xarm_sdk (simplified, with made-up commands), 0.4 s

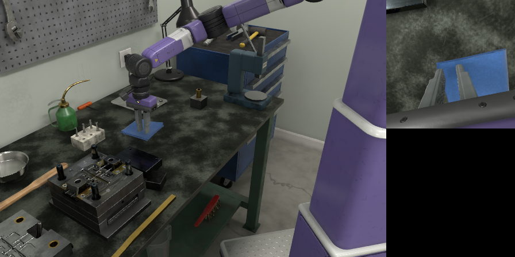R 379 601 39, 0 0 -100, 64 77 0, 22. Camera -808 672 734, 84 -19 -51, -22 -98 1
arm.set_servo_cartesian([379.4, 601.3, 39.0, -179.8, 0.1, 140.4])
arm.set_gripper_position(169)

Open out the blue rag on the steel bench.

arm.set_servo_cartesian([380.6, 601.7, 25.4, -179.7, 0.1, 140.2])
